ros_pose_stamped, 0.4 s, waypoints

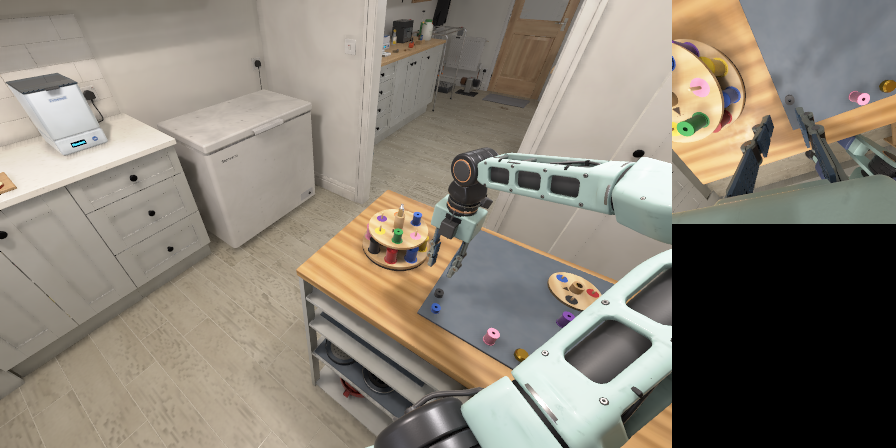R 428 -273 1011, 0 -1 -100, -85 -52 1, 41. Base. Camera 2 115 1582, 73 -18 -65, -24 -97 0
pose: {position: {x: 0.4279, y: -0.2735, z: 1.0106}, orientation: {x: 0.872, y: -0.489, z: 0.001, w: 0.004}}
gripper: {position: 0.0412}
base: {forward: 0.0000, left: 0.0000, turn_left: 0.000}

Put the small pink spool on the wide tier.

pose: {position: {x: 0.2828, y: -0.3304, z: 0.9709}, orientation: {x: 0.913, y: -0.407, z: -0.002, w: 0.005}}
